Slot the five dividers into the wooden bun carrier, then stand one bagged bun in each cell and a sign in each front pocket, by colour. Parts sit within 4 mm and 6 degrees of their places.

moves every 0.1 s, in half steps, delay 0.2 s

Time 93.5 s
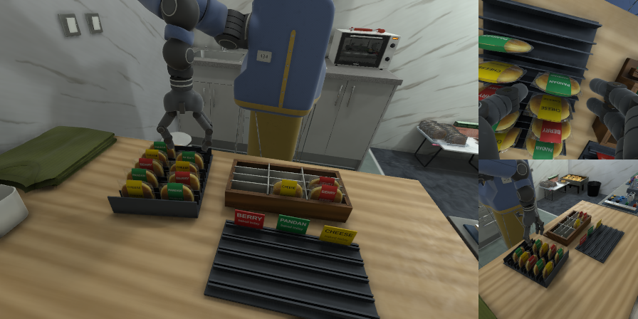C535 R463593404501600500600499510086t500445676i515553678m485554678e389463471

R503532502499500502500
R503540502
R502534501
R500518503
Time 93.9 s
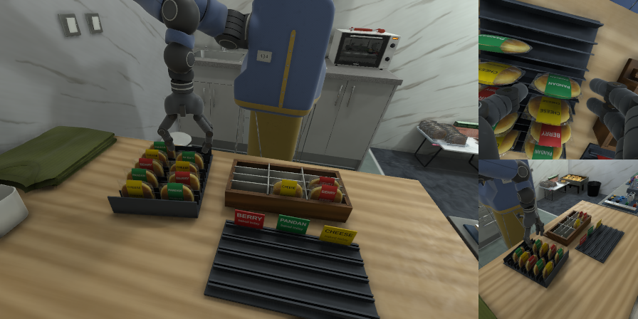C535 R463597404500600499600500510086t500445676i515553678m485554678e389466469

R502504504
hold
hold
Rt500505500i500496500m500496500
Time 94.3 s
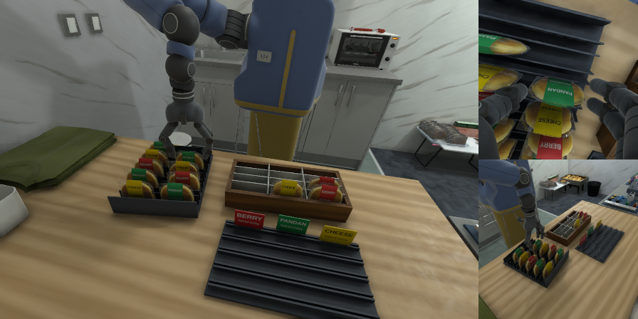C535 R463601405500600499600500510086t500445676i515553678m485554678e388468468

Rt500512500i500488500m500488500
Rt500512500i500488500
Rt500501500i500500499m500500499
Rt500502500i500503500m500497500
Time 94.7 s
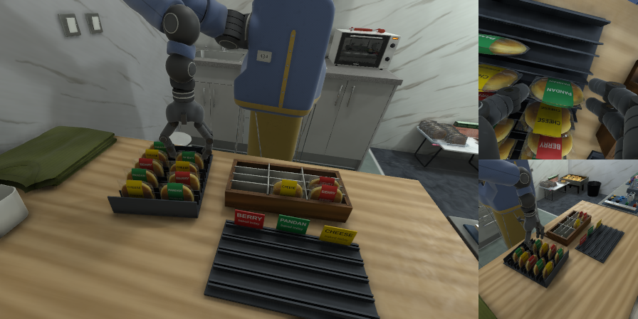C535 R463601405500600499600500510076t500450677i515547678m485550678e388468468

Rt500503499i500502500m500496499
R502494501
R502476501t500505500i500497500m500494500e500488510
R503454500t500505500m500493500e502474518
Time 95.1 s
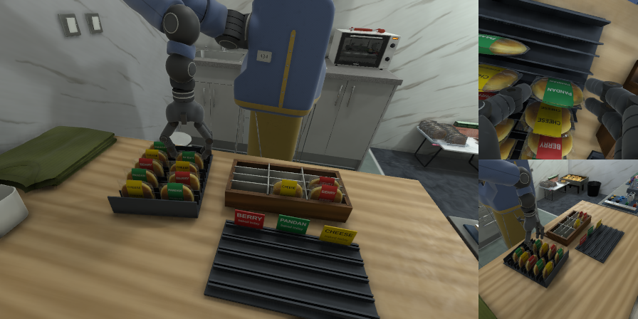C535 R463601405500600499600500510075t500451676i515547678m485550678e388468468

R508430499i500498500e506462523
R513416495500502500500t500505500i500498500e509458521
R530416485500504500500e523458506
R549428471t500506499m500493499e537464482
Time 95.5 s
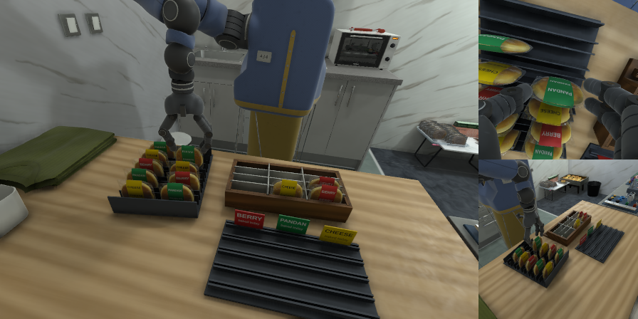C535 R464591404500600499600500510073t500452677i515544678m485550678e390460472

R573448458502504501500e554472455
R588462447502506501500e566478437
R602478442500508500500e577488425
R610488438500508500500e581496420
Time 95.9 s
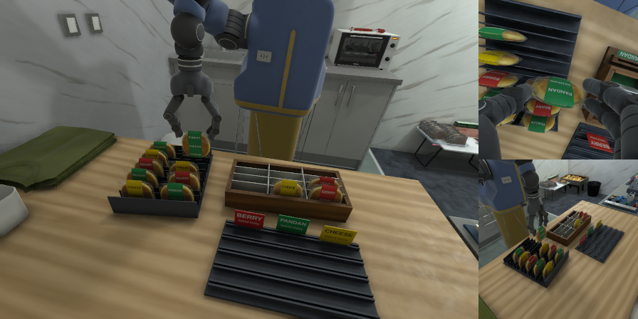C535 R473578399500600499600500507072t500453676i515543678m485550678e397454468

R612498437498508499500i500499500m500492500e585506418
R610504438498508499500e584510422
R598516444498506499500e578520427
R584528454498504499500e566528434
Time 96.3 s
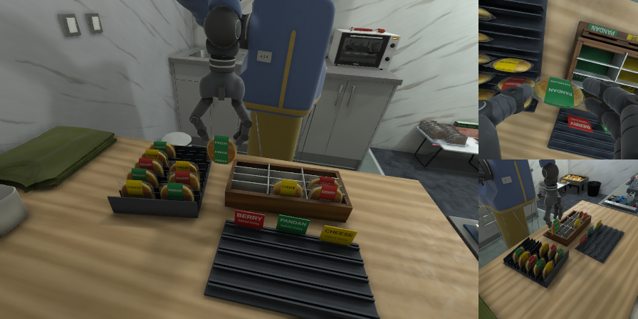C535 R497576384500600500600500501071t500453676i515543678m485549678e420452447

R555538470498504499500e542532451
R530540485
R511526495
hold
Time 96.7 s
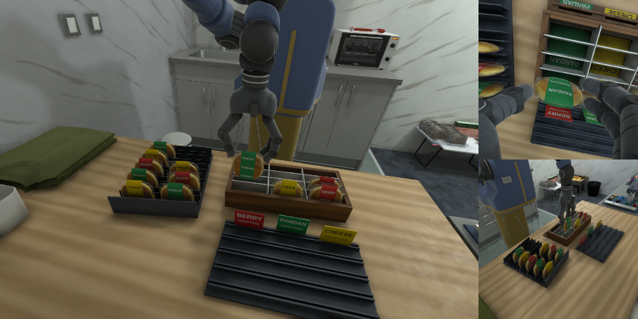C535 R511581376500600500600500498070t500453676i515543678m485549679e430456438

hold
hold
R503518502497500500500
R504538505496498499500
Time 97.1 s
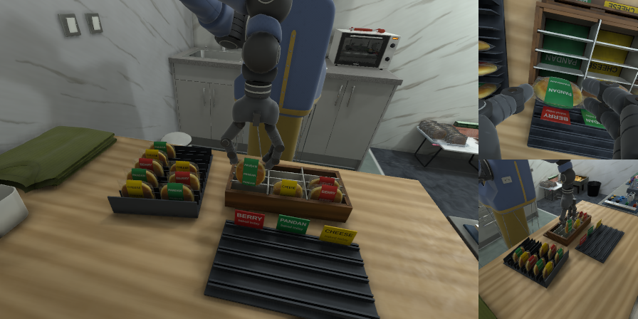C535 R513585375500600500600500497070t500453676i515543678m485548679e430458436

R502552504
R500554503e501534481
R503548502
R505534503
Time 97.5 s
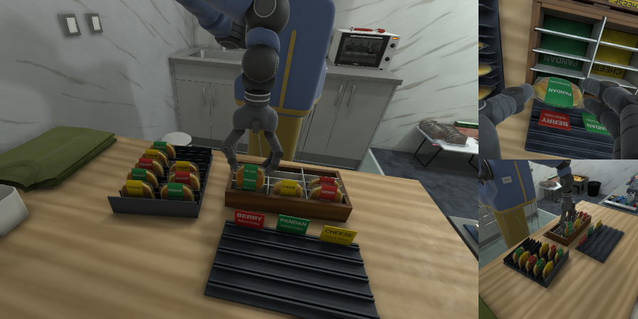C535 R513593375501600498600499498070t500453676i515543678m485548679e429464433

R503516502
Rt500505500i500498500m500493499
hold
R502498501
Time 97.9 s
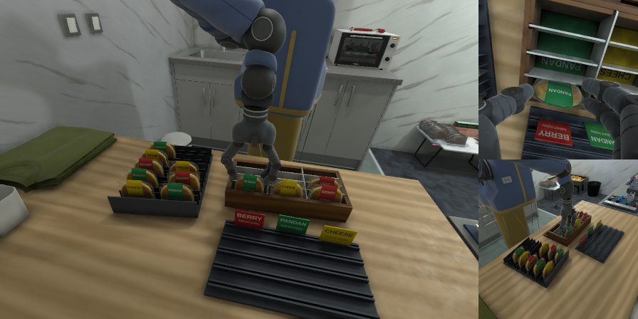C535 R513600375501600498600499498069t500453676i515543678m485548679e430467431

R502498501t500504500m500495500
Rt500501500i500501500m500498500
Rt500499500m500501500
Rt500497500i500503500m500502500
Rt500496500i500505500m500504500
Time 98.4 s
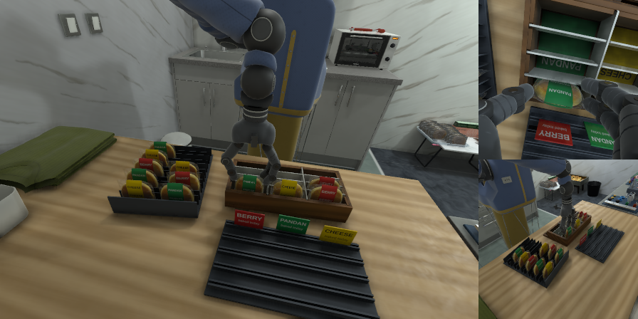C535 R513600375501600498600499498069t500453677i515541678m485548679e429467431

Rt500495500i500506500m500505500
Rt500494500i500510500m500506500
Rm500502500
hold
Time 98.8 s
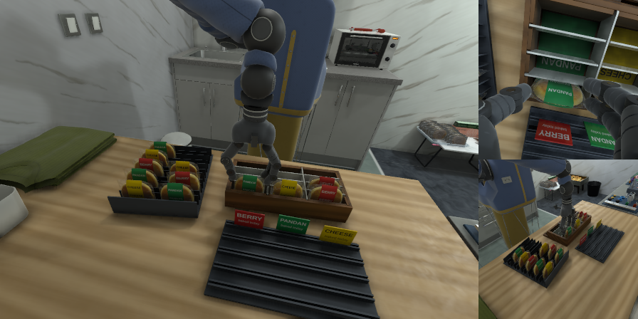C535 R513600375501600498600499498076t500450677i515545678m485551679e429467431

hold
R502494501
R502472501
R500450503
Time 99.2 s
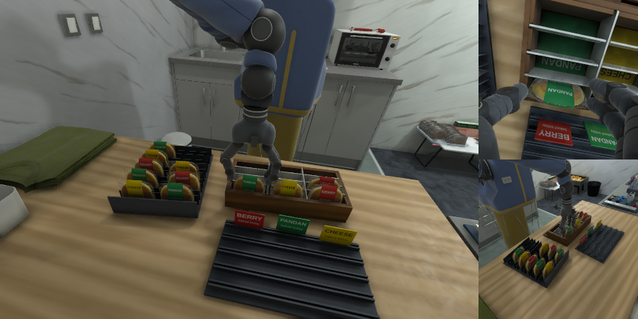C535 R513600375501600498600499498086t500445677i515553678m485554679e429467431

R488444511
R468456521500498503500e471472534
R436470538502496501500e447478548
R410482552502494501500e422486563
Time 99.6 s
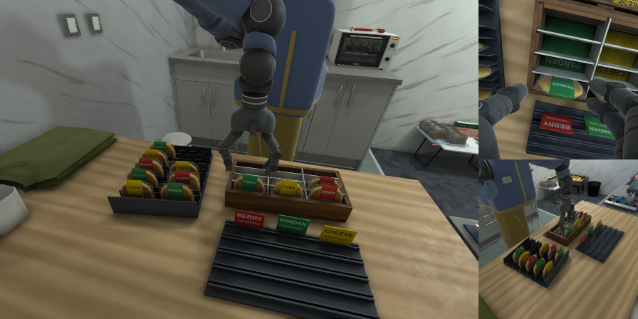C535 R509590377500600497600500499086t500445677i515553678m485554679e426461437

R394490560500494500500e406494576
R389496564502494501500e405500580
R389496564502492501500e407504584
R389496564502492501500e411504589
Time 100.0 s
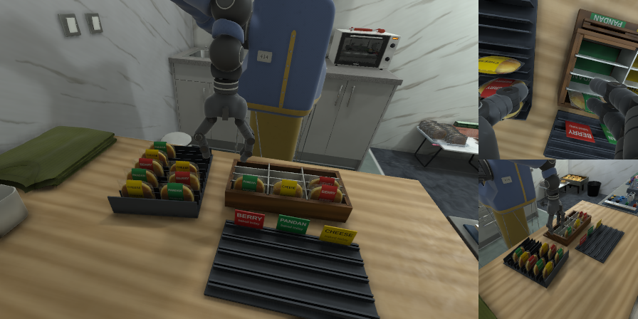C535 R488588389501600497600499503086t500445677i515553678m485554679e408459452

R389496564502492501500e415508594
R388498566503492502500e421510596
R388498566503492502500e423516600
R389498564502492501500e428518603
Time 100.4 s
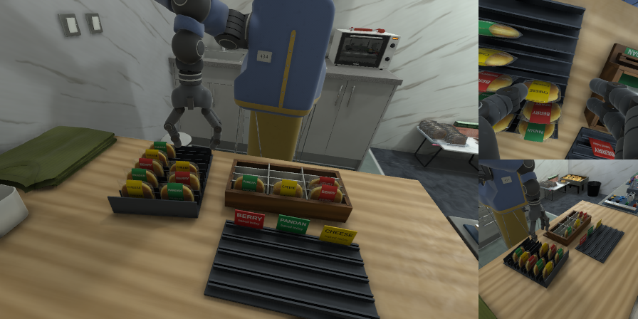C535 R464588402501600498600499509086t500445677i515553678m485554679e390460472

R393502562502492501500e434524601
R402508556503494502500e442528589
R431518542e459530559
R460524523500498503500e475524532
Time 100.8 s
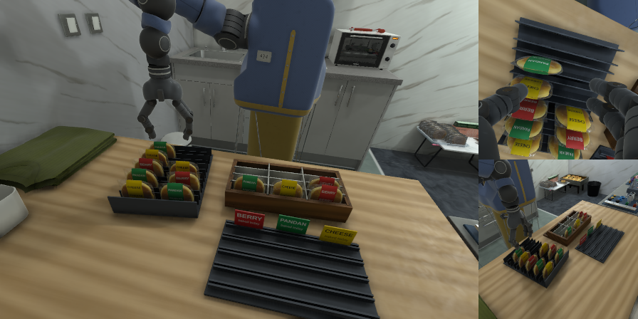C535 R441589415501600499599499515086t500445677i515553678m485554679e376464494

R483516510
hold
hold
hold
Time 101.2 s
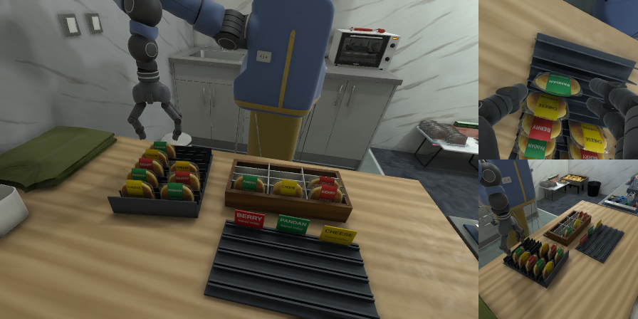C535 R436593419500600499599500516086t500445677i515553678m485554679e373467499

R503518500e489532492
R503536500502502501500e478556487
R502542501
R502532501
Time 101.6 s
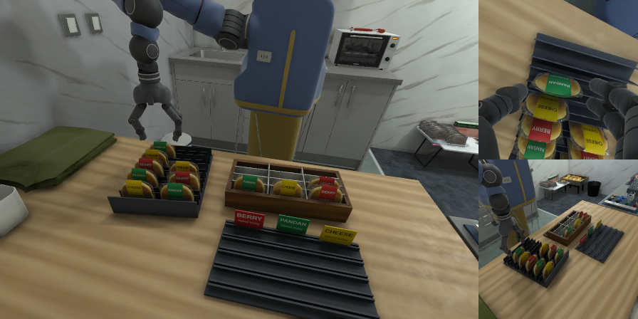C535 R436596419500600500599500515086t500445677i515553678m485554679e371472497

R503518502
hold
hold
hold
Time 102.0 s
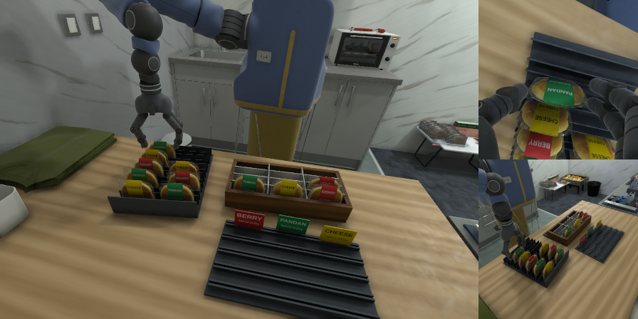C535 R436601419500600500599500515086t500445677i515553678m485554679e370476495

Rt500504500i500496500m500496499
Rt500512500i500488500m500489499
Rt500512500i500488500m500488500
Rt500500499i500500499m500499500
Rt500501500i500503500m500496500
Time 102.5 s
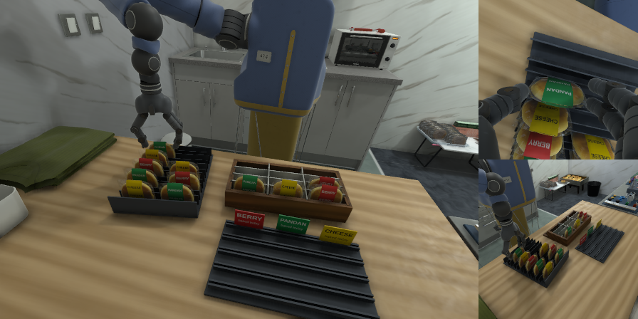C535 R436601419500600500599500515079t500448677i515549678m485551678e370476495

Rt500503499i500502500m500495499
R504494501
R504476501t500506500i500497500m500495500
R504454501t500506500m500494500
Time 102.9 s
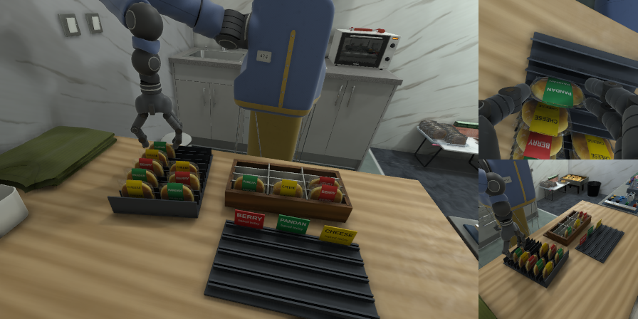C535 R436601419500600500599500515077t500449677i515547678m485550678e370476495

R506432499
R513422495500502500500i500498500m500492500e506464519
R531424487e518460498
R554436479500504500500e531460473
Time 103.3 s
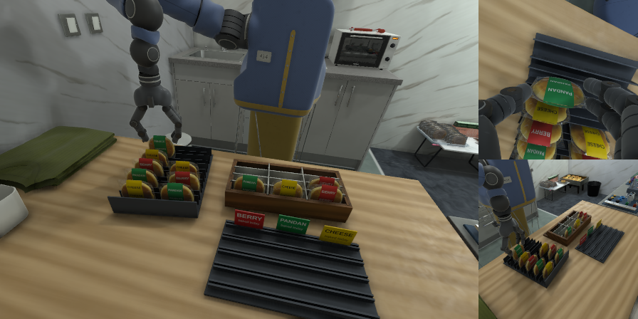C535 R436591418500600500599500515074t500451677i515544678m485550678e372470498

R580452466500506500500e541464445
R597464458500506500500e553466425
R611478453501506498500t500506499i500499500m500493499e563472410
R615490454501506498500e565482407
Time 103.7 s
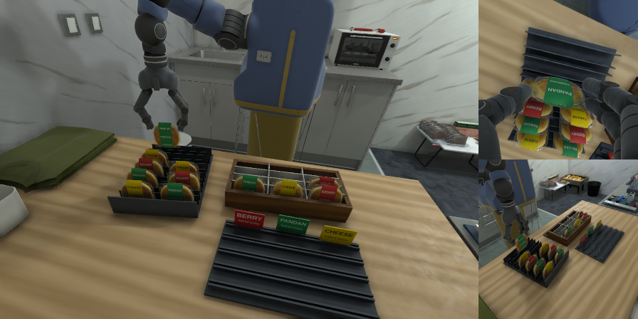C535 R446580414500600499599500512073t500451677i515543678m485549679e377463492

R617496452500508500500e567490405
R615498451498508499500e570496407
R617500452498508499500e575496411
R617500452498506499500t500506500i500498500m500492500e577498415
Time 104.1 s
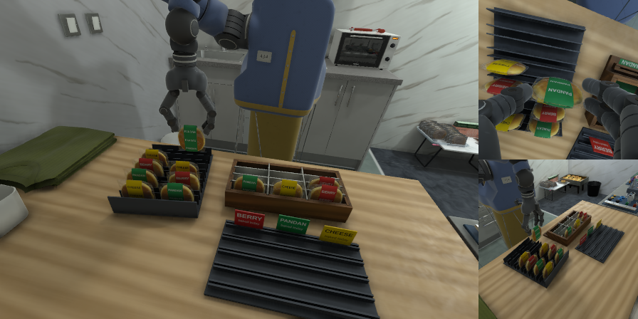C535 R469578404500600500600500507071t500452676i515543678m485549678e392457472

R618500451498506499500e580502417
R615502451498506499500e579508421
R607508455498506499500i500498500m500491499e578512427
R592518462498506499500e569518436
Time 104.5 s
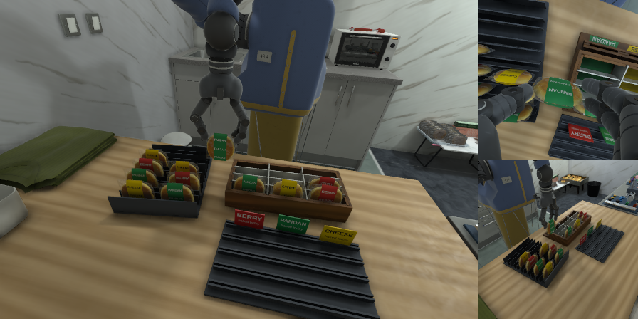C535 R496578392500600500600500501069t500453677i515541678m485549679e415456448

R564526474t500506499e545524453
R538530488e522526469
R515520496e506520485
R506506499e498510496
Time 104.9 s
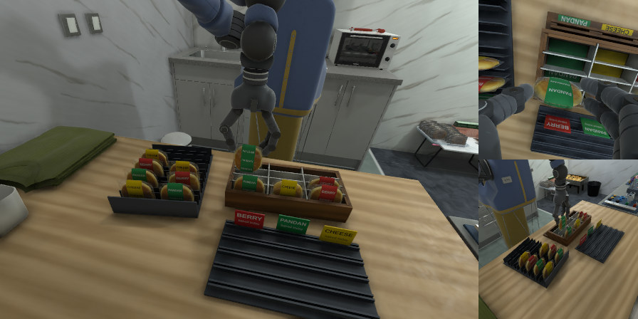C535 R512582385500600500600500498068t500454677i515540678m485548678e425458439

Re494506501
Rt500506499i500499499m500490499
R502502501
R502520501498502499500
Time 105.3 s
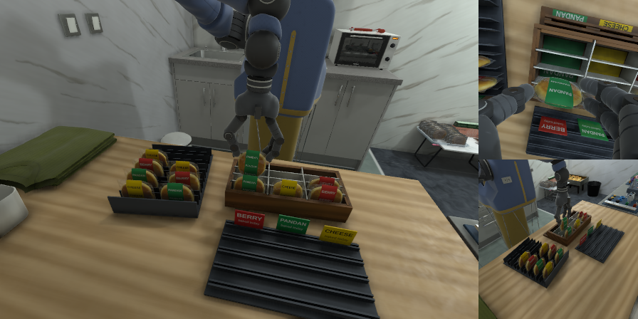C535 R514585384500600499600500498067t500454676i515540678m485548678e426460437

R503538502
R503552502e495534482
R503554500e499534480
R503548502e497532483
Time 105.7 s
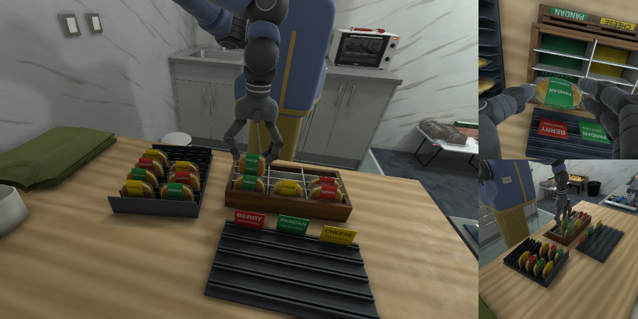C535 R514591384501600499600499497066t500455676i515539677m485547678e426465435

R502536504e496528488
R502518501497500500500e496516495
hold
hold
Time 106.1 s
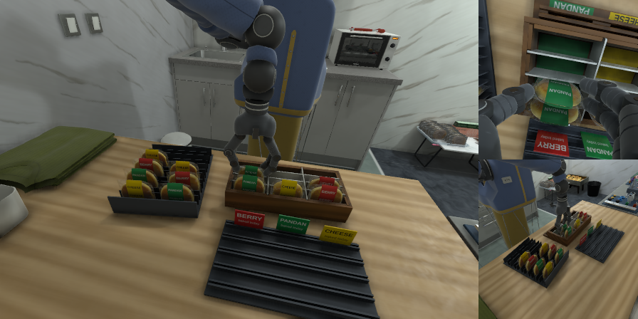C535 R514600384501600499600499497066t500455676i515539677m485546678e426469432

hold
Rt500504500m500494499
Rt500501500m500498500
Rt500499500i500501500m500501500
Rt500498500i500502500m500503500
Rt500497500i500504500m500504500
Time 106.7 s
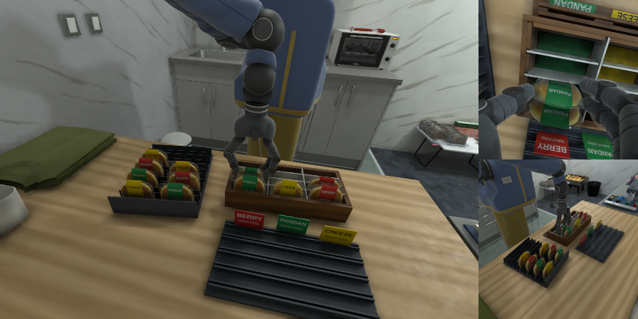C535 R514600384501600498600499497067t500454676i515539677m485547678e426469432

Rt500496500i500505500m500504500
Rt500492500i500512501m500507500
Rt500494500i500511501m500504500
hold
Ri500504500
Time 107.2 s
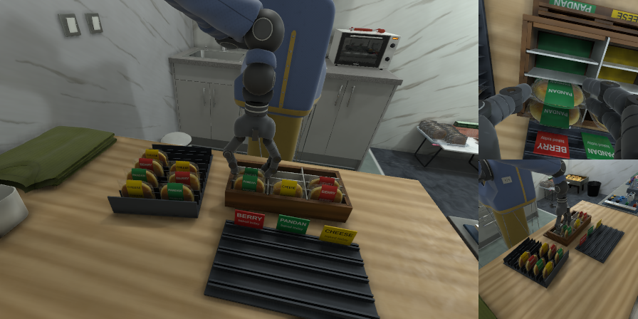C535 R514600384501600498600499497076t500449676i515545677m485551678e426469432

R503494502
R503474502
R499454502
R488448504
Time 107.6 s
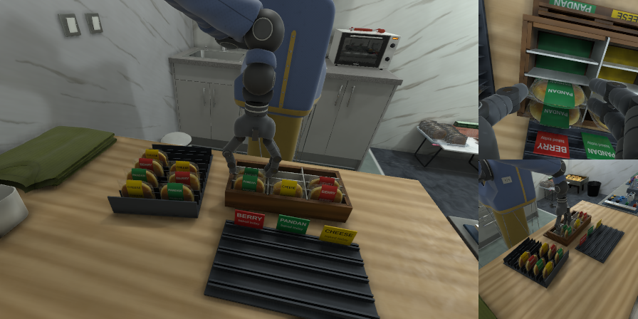C535 R514600384501600498600499497085t500446676i515553678m485554678e426468433

R472454505500498500500
R443468509502496501500e458480539
R416478512502494501500e440486551
R395486514502492501500e426494560
